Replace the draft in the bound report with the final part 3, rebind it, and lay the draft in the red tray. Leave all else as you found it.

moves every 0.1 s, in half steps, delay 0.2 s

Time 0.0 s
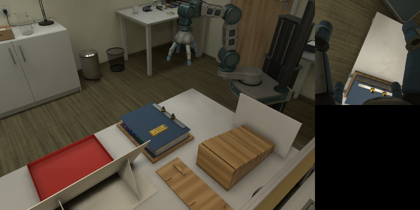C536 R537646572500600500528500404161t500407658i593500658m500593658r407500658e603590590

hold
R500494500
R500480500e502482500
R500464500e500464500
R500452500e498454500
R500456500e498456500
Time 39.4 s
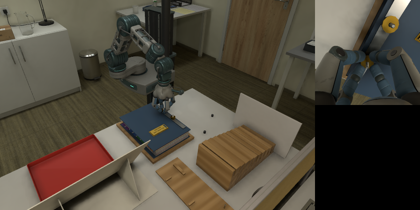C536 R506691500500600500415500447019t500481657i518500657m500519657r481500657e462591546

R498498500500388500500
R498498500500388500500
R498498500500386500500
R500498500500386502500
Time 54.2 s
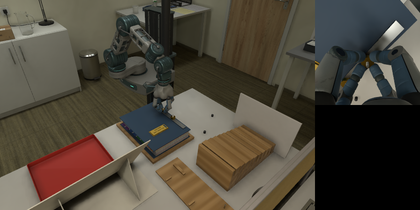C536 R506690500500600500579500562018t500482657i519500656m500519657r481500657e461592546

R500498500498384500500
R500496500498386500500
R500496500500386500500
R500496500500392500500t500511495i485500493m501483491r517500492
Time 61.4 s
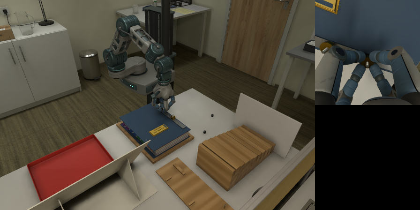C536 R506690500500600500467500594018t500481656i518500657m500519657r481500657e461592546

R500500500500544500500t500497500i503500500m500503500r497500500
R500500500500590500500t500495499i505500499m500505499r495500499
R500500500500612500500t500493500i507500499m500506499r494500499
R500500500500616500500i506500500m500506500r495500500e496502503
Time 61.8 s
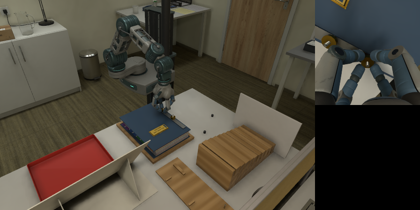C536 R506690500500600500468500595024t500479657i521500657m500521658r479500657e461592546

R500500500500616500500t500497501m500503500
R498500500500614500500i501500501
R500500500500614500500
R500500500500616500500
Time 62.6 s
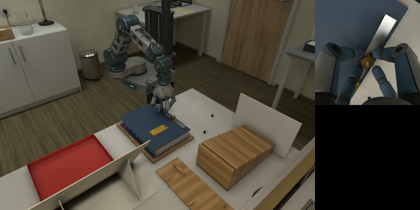C536 R506690500500600499597500522035t500473657i527500658m500527657r473500657e461592546

R498500500500616500500
R498498502500614500500
R500498500500614500500
R500500500500614500500
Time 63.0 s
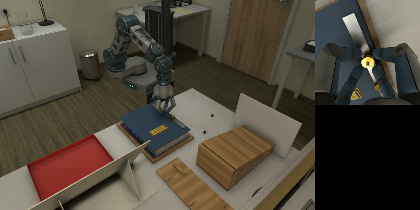C536 R505690500500600500582500443035t500473657i527500658m500527657r473500657e461592546

R500500500500616500500
R500500500500616498500
R500500500500614498500
R500500500500614498500e494504503
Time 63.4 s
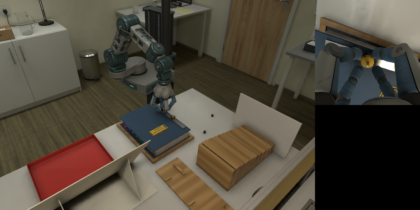C536 R506690500500600500513500401035t500473657i527500658m500527657r473500657e461591546

R500500500500616500500
R498500500500616500500
R500500500500614500500
R500500500500614498500
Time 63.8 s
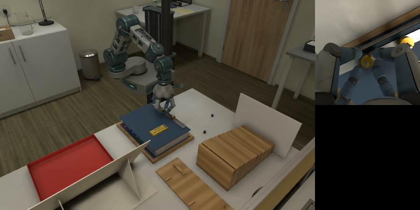C536 R505690500500600500435500424035t500473657i527500658m500527657r473500657e461592546

R500498500500614498500
R500498500500616500500
R500500500500616500500
R500500502500608500500
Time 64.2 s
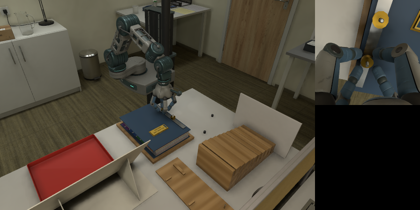C536 R506690500500600500400500507035t500473657i527500658m500527657r473500657e461591546

R500500500500568500500
R500500500500526500500
hold
hold
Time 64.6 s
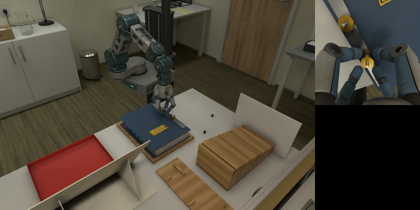C536 R506690500500600500416500555035t500473657i527500658m500527657r473500657e462590546

hold
Rt500510500i495500500m500490500r510500500
R500500500500498500500
R500500500502496500500t500505500i495500500m500494500r504500500
R500500500502488500500t500499500i495500500m500501500
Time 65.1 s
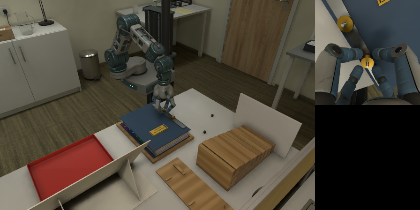C536 R506690500500600500417500555027t500477657i525500658m500523657r477500657e462590546

R500502500500454500500i495500500
R500500500500416500500t500503498i497500498m500495498r505500498
R500500500500394500500t500509496i489500494m500486494r514500494
R500498500500386498500t500514493i481500489m500478489r521500489
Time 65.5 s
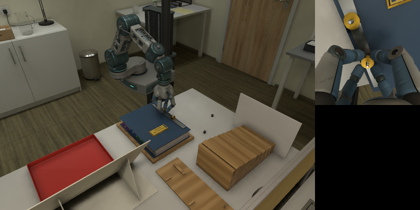C536 R506690500500600500406500535025t500478658i520500658m500522658r478500657e462591545

R500498500500384498500t500515493i479500488m500477488r523500488
R500498500500384500500m500478488e496506503
R500496500498384500500
R500496500500384500500
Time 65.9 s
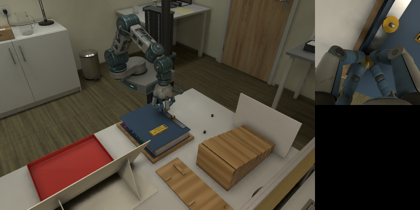C536 R506690500500600500411500455019t500481656i519500656m500519657r481500657e461591546

R500496500500386500500
R500496500500386500500
R500496500500384498500
R500496500500384500500
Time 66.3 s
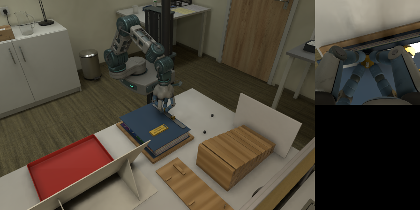C536 R506690500500600500473500404019t500481656i519500656m500519657r481500657e461591546

R500496500500384500500
R500496500500384500500
R500496500500384500500
R500496500500386500500
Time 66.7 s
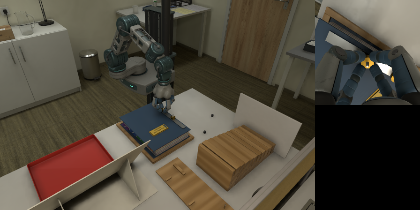C536 R506690500500600500554500416019t500481656i519500656m500519657r481500657e461591546

R500496500500386500500
R500494500500384500500i481500489
R500494500500384500500e496504503
R500498500500384500500
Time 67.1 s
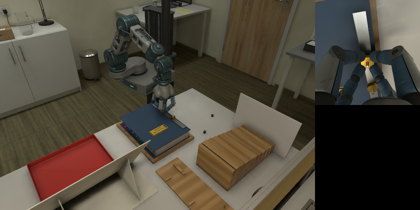C536 R506690500500600500598500483018t500481656i519500656m500519657r481500657e461591546

R498500500500384500500
R500500500500384500500
R500500500498386500500
R500500500498386500500
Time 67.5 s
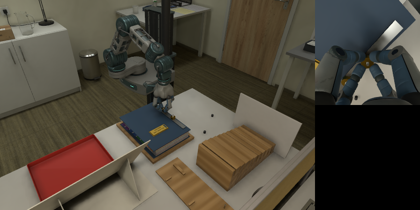C536 R506689500500600500579500562018t500481656i518500656m500519657r481500657e461592546

R498500500500384500500
R500500500500384500500
R500500500500384500500
R500500502500392500500i482500491m501478488r522500488
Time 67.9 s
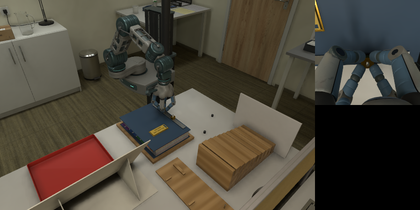C536 R506689500500600500507500600018t500481656i518500656m500519657r481500657e461592546

R500500500500432500500
R500500500500474500500
hold
Rt500509496i488500494m501484492r515500492
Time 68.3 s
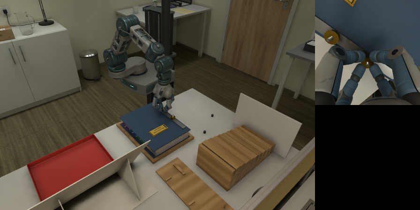C536 R506689500500600500448500585018t500481656i519500656m500519657r481500657e461592546

Rm501484492
Rm501484492
R500496500m501484492r516500492
R498492500
R498488500m501484492
R500484502m501484492
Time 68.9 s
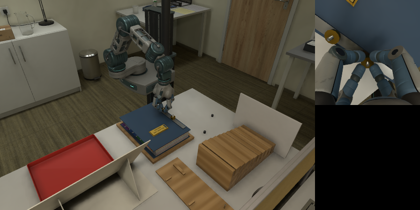C536 R506689500500600500448500585019t500481657i519500657m500519657r481500657e461592546

R500478500m501484492
R502474500500502498500m501484492
R506476499500506500500m502484492
R516484497500514500500m502484492
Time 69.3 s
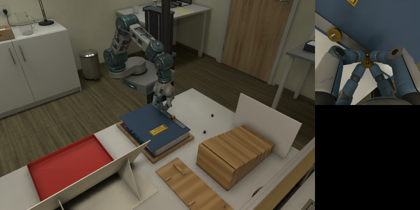C536 R506686500500600500448500585019t500481657i519500657m500519657r481500657e460591547

R527492493500524500500m502484492
R531498492500530500500m502484492e520514488
R537504491500536500500t500511495i486500494m502482491r518500491
R539508490500538500500t500513494i484500492m502480489r520500489
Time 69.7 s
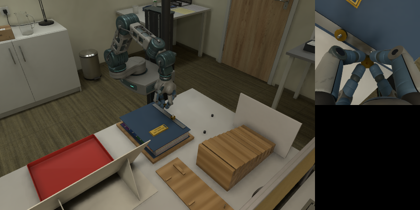C536 R509682499500600500457500590019t500481657i519500657m500519657r481500657e461590547

R541510490500538500500t500514493i482500490m502478487r522500487
R541510490500540500500m502478487
R539510490500540500500m502478487
R541512490500538500500i482500491m502478488
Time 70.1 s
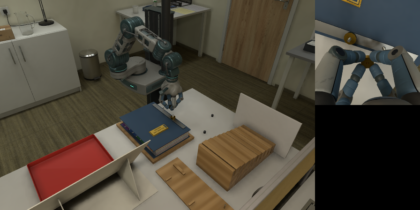C536 R517684497500600500482500598019t500481656i519500657m500519657r481500657e467594543

R540514488498538500500m502478488
R541516490498538500500m502478488
R541516490500540498500m502478488
R539518490500540498500m502478488
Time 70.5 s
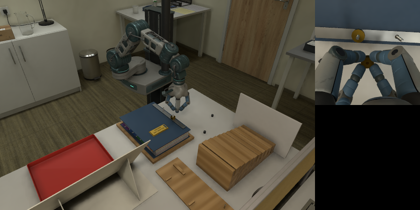C536 R525686495500600500511500599018t500481656i519500657m500519657r481500656e474597540

R539520490500538500500m502478488
R541522490500538500500m502478488
R541524490500538500500m502478488
R539524488498538500500m502478488
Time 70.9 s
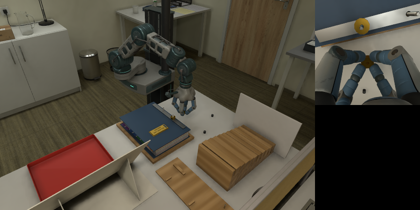C536 R534690493500600500538500592018t500481656i519500657m500519657r481500656e481601536

R541524490498540498500m502478488
R539526490500538498500m502478488
R535528491500536500500m503478488
R531530492500530500500m503478488
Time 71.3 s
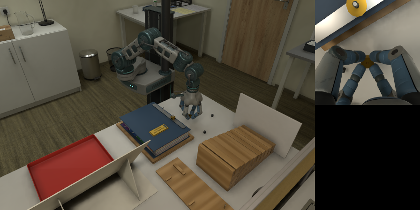C536 R542695490500600500563500578018t500481656i519500657m500519657r481500656e489605533

R524532495500522500500m503478488
R513530495500514498500t501512495i486500493m503481490r519500490
R506528499t501509496i489500495m503484492r515500493
R502524500498502500500m503484492
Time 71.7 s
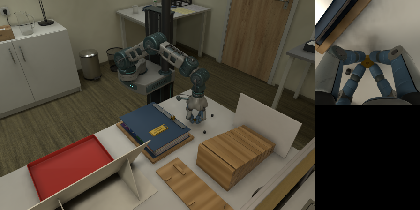C536 R549701489500600501578500562018t500481656i519500657m500519657r481500656e496610530

R500518502m503484492
R502512500m503484492r516500492
R500506500m503484492
R498502500m503484492
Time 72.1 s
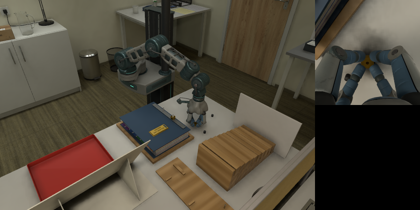C536 R550707489500600500580500559019t500481657i519500657m500519657r481500657e498613530

Rt501510495m503484492
Rm503484492
R500500500m503484492
Rm503484492
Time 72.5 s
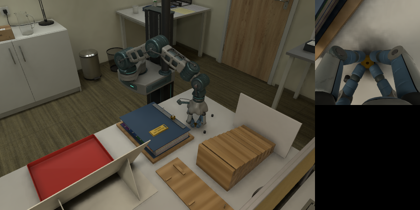C536 R550708489500600500580500559019t500481657i519500657m500519657r481500657e498613529

R500500500t500507497i491500496m502488494r512500494
Rt500502499i497500499m501496498r504500498
Rt500499500i501500500m500501500r499500500
Rt500497500i503500500m500503500r497500500
Rt500495500i505500500m500505500r495500500
Rt500487500i513500500m500513500r487500500
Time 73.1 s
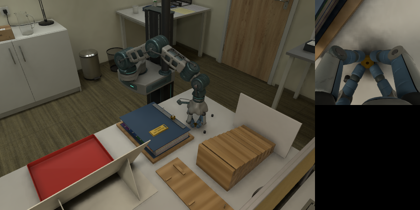C536 R550708489500600500580500559021t500480657i520500657m500520657r480500657e498613529

Ri511500500r489500500
Rt500492500m500508500
hold
hold
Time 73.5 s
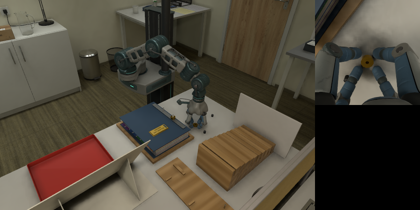C536 R550708489500600500580500559042t500469657i530500657m500530657r470500657e498613529

hold
R500496500
R500490500
R498482500500502500500
R496474501500504500500t500503500i497500500m500497500r503500500
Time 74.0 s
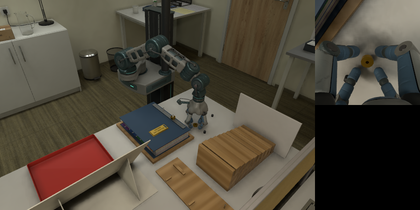C536 R550707489500600500580500559047t500467657i533500657m500533657r467500657e498613529

R492466500500510500500t500503499i494500498m500495498r505500498
R485462499500518500500t500503500i497500500m500497500r503500500
R479458496502528500500t500504499i493500498m500493498r507500498e473484505
R475456497502534500500t500501501i501500501m500500501r500500501
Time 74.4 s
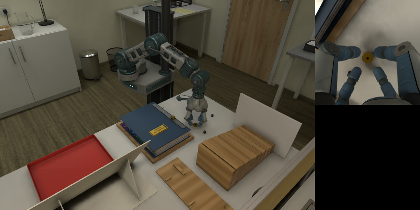C536 R549701488500600500583500555042t500469657i530500657m500530656r470500656e496610530

R473456495500538500500t500504499i493500498m500494498r506500498
R473460497500538500500t500498501i502500501m500502501r498500501
R473460495500538500500t500499501i503500501m500503501r498500501
R473462495500538500500t500498501
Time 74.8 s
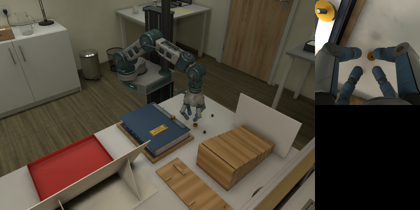C536 R543693488500600500594500533035t500472657i526500656m500526656r474500656e491606532

R473466497500538502500i503500501
R473470497502540502500
R471472496502540500500
R471474496500538500500
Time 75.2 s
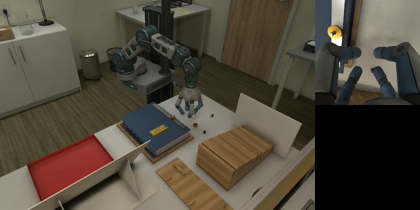C536 R538685487500600500600500505040t500471657i529500657m500529657r471500657e486602533

R471478496500538500500
R473482497500538500500
R473490495500538500500
R473492495500538500500
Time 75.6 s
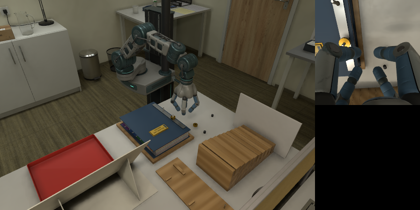C536 R532680486500600500597500477040t500471657i530500657m500530657r471500657e481598534

R473496497502538500500
R471500497502538500500
R473500495500540500500
R473500495500538502500
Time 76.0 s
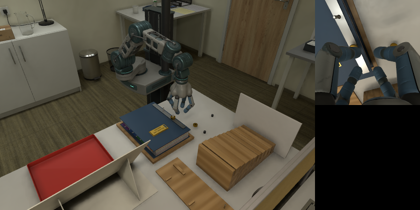C536 R526679485501600500587500451040t500471657i530500657m500530657r471500657e477596535

R473502497500536500500
R475506497500534500500
R481514498500526500500
R487524498500518500500
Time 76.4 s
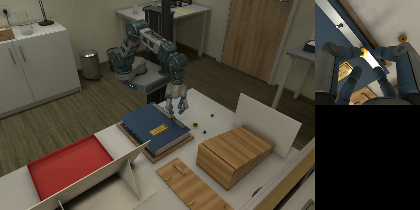C536 R520679484500600500568500427040t500471657i530500657m500530657r471500657e473595536

R492534500500510500500
R496538501
R500536500
R500530500
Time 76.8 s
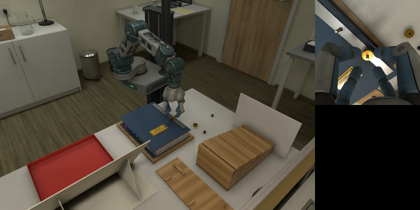C536 R518685484500600500561500421040t500471657i530500657m500530657r471500657e472595535

R500520500
R500512502
R500506500
R500504500
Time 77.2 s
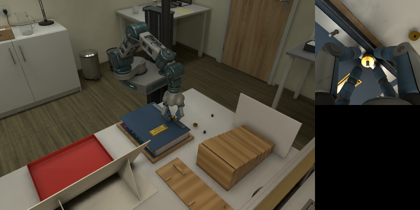C536 R518690484500600500561500421040t500471657i530500657m500530657r471500657e474597534

hold
hold
R500502500500544500500
R500500500500586500500
R500500500500606500500e498502500
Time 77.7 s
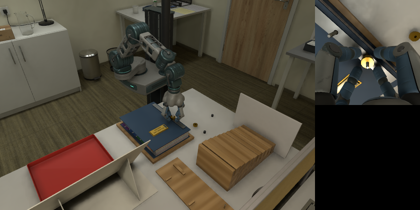C536 R518691484500600500561500421040t500471657i530500657m500530657r471500657e474597534

R500498500500608500500t500499500
R498498500500608500500
R500500500500606500500
R500500500500606500500
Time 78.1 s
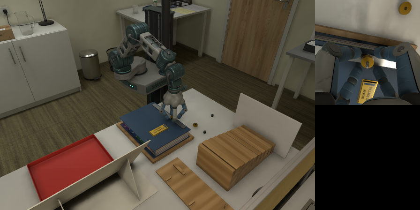C536 R518691484500600500498500400040t500471657i530500657m500530657r471500657e474597534

R500500500500606500500
R500500500500606500500
R500500500500608500500
R500500500500608500500
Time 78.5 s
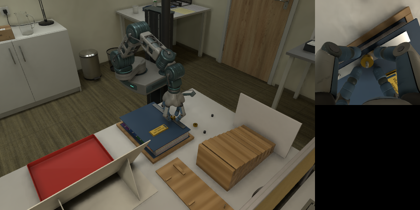C536 R518691484500600500429500430041t500470657i530500657m500530657r471500657e475596534

R500500500500606500500
R500500502500606500500
R500500500500600500500t500505500i494500500m500495500r505500500
R500500500500562500500t500511500i488500500m500489500r511500500
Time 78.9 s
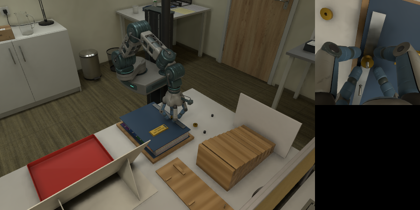C536 R518691484500600500400500500041t500470657i530500657m500530657r471500657e475595533

Rt500511500i488500500m500488500r511500500
Rt500503500i498500500m500495499r502500500
R505502503500496500500t500503497i494500496m500489494r509500495
R505502503500494500500t500508494i487500492m500480489r517500490
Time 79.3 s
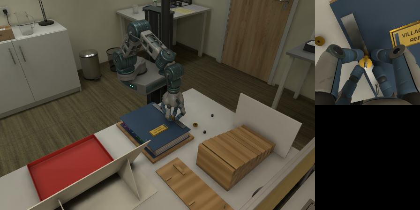C536 R517691483500600500411500546030t500478658i521500658m500527659r477500658e476594533

R505500503500488500500t500512493i481500489m500475487r522500488
R505498503500456498500i485500491m500475487e494508499
R505498503500418498500i487500492m500477488
R503498504500396498500i486500492m500485492
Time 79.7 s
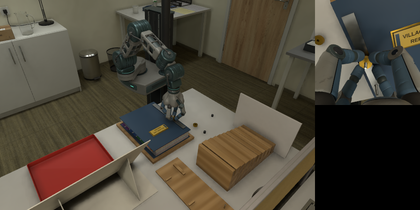C536 R517691483500600500409500542027t500479655i516500654m500525658r478500657e476595533

R503498504500388500500m500488494
R501496504500384500500
R501498504500384500500
R501498504500384500500
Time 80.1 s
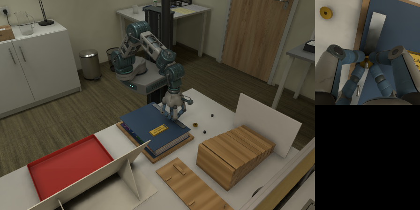C536 R518691483500600500403500478019t500480655i517500654m500518655r479500656e475596533

R499498504500384500500
R499498504500384500500
R496498503500384500500t500509496i485499491m500487493r519499490
R496498503500384500500i485499491r519499490
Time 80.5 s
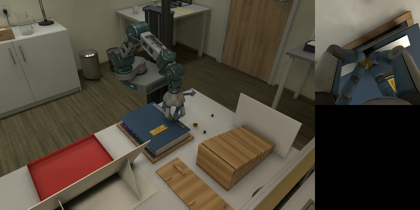C536 R518691483500600500450500413019t500480655i517500655m500518655r479500656e475596534

R496496503500384500500i485499491r519499490
R496496501500386502500i485498492r519499490
R496496501500386502500i485498492r519498490e494510501
R494496499500386500500i485498491r519498490
